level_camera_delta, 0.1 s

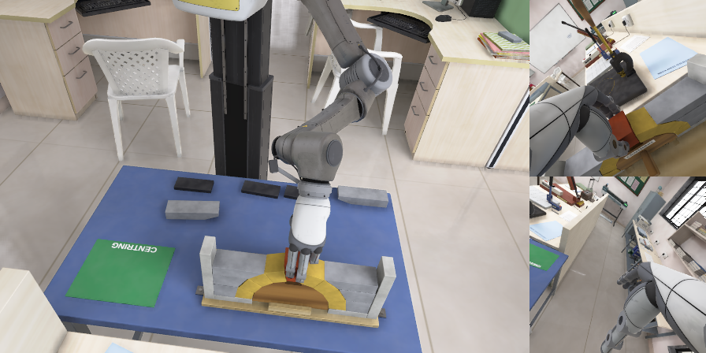R -647 304 985, 0 100 0, -39 0 -92, 104, tips 9 -10 133, 25 112 135, 7 113 135, -11 113 131. L 91 641 470, 0 100 0, 12 0 99, 42, tips 14 -21 134, 26 -79 136, 7 -79 135, -11 -46 60. Base. Camera 799, 3 66 75, 100 -4 0

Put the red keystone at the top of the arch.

R500500500 L499501500500500500485t502476495i499512498m500512497r500500500 B500500500
